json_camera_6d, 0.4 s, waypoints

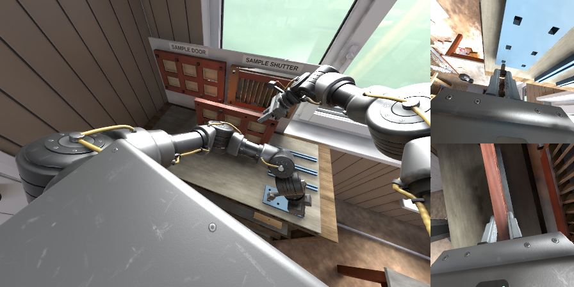R 214 -118 665, -47 36 81, 36 -76 54, 22. L 360 270 594, 54 65 54, 37 -76 54, 13. Base. Head 34 54. Camera 708, 0 -58 -81
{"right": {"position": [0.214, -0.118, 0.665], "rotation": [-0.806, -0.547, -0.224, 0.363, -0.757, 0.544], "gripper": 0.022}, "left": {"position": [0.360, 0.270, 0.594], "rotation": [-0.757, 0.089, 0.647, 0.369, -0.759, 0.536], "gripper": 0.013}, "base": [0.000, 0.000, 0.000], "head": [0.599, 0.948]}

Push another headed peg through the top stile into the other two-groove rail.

{"right": {"position": [0.214, -0.114, 0.671], "rotation": [-0.805, -0.552, -0.217, 0.368, -0.751, 0.548], "gripper": 0.000}, "left": {"position": [0.321, 0.204, 0.587], "rotation": [-0.655, 0.011, 0.755, 0.376, -0.863, 0.338], "gripper": 0.000}, "base": [0.000, 0.000, -0.001], "head": [0.584, 0.948]}
